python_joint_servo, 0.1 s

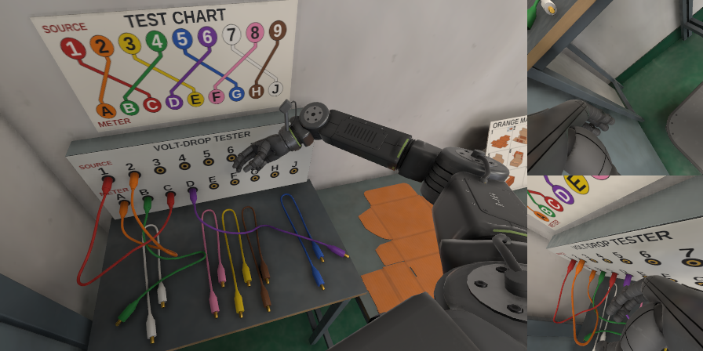R joints 53 57 -60 86 127 -58 38, 520 -172 1154, -40 89 -21, 80 23 -55, 30, tips 12 18 104, 20 60 105, 6 60 105, -9 34 55, -18 33 50. L joints -52 5 0 114 0 -46 0, 124 222 793, -34 7 -94, -94 4 34, 81, tips 13 10 103, 18 -89 104, 3 -90 105, -11 -90 102, -24 -88 86. Torso joints 904. Base. Head -26 47. Camera 123 -36 1574, 61 -30 -73, -43 -90 0
right.servo_j([0.930, 0.987, -1.047, 1.506, 2.210, -1.009, 0.671])
right.gripper.move(0.030)
right.move_thumb(0.012, 0.018, 0.104)
right.move_index(0.020, 0.060, 0.105)
right.move_middle(0.006, 0.060, 0.105)
right.move_ring(-0.009, 0.034, 0.055)
right.move_little(-0.018, 0.033, 0.050)
left.servo_j([-0.906, 0.084, -0.001, 1.998, 0.002, -0.795, 0.006])
left.gripper.move(0.081)
left.move_thumb(0.013, 0.010, 0.103)
left.move_index(0.018, -0.089, 0.104)
left.move_middle(0.003, -0.090, 0.105)
left.move_ring(-0.011, -0.090, 0.102)
left.move_little(-0.024, -0.088, 0.086)
torso.move(0.904)
base.move(0.000, 0.000, 0.000)
head.move(-0.449, 0.820)

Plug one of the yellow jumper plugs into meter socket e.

right.servo_j([0.868, 0.957, -1.028, 1.521, 2.159, -1.081, 0.281])
right.move_middle(0.006, 0.061, 0.105)
